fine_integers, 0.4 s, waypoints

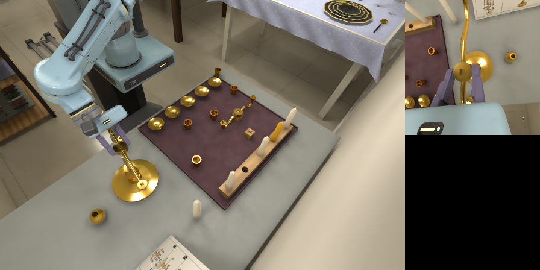R 584 -334 204, 65 1 -76, 1 -100 0, 32. Camera 942 -390 684, -39 42 -82, 72 70 2
58396,-33374,20359,-29453,-124,-10791,3239

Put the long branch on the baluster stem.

58294,-33936,16996,-29437,-123,-10932,0
